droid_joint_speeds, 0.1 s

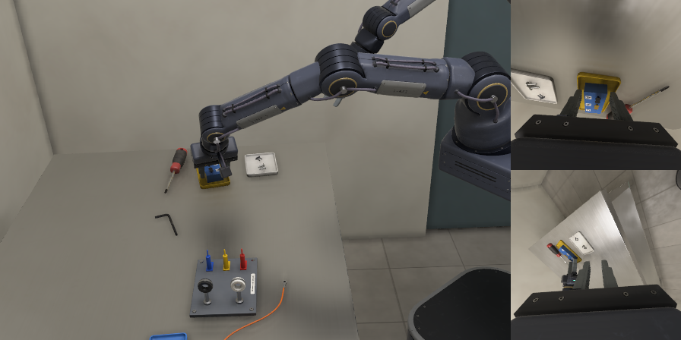R joints -47 63 17 74 -39 31 -36, 397 340 184, 23 50 -83, -83 -34 -44, 21. L joints 59 60 17 42 5 57 -83, 524 644 36, 47 -22 -86, 39 92 -2, 52. Torso joints 536. Camera -668 1364 847, 70 -50 -51, -61 -79 -6

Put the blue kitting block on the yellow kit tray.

[0.00, 0.00, 0.00, 0.00, 0.00, 0.00, 0.00, 0.81, 0.03, -0.38, 0.01, 0.24, 0.02, 0.12, 0.08, 0.53, 0.000]
